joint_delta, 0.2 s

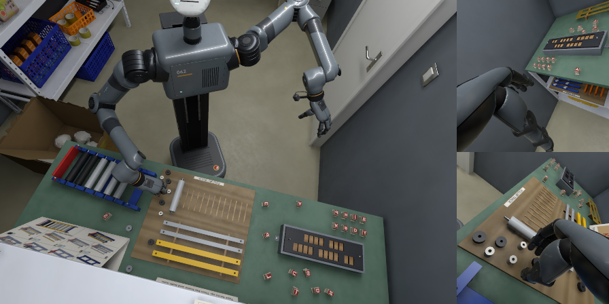R joints -14 44 -4 122 62 -72 -38, 414 -290 86, -5 -7 -100, 54 84 -8, 35, tips 17 21 124, 26 73 125, 6 72 125, -13 40 66. L joints 90 138 -98 128 -101 51 -140, 399 442 324, 0 0 -100, -90 -43 0, 96, tips 17 13 122, 29 -106 123, 6 -107 125, -18 -107 121. Torso joints 798. Base. Camera 788 -160 1178, -38 21 -90, 31 95 9

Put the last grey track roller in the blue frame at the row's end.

R567467433482450497540501t500499500i500500500m500500500r500500499 L500500499500500499500500 B500500500
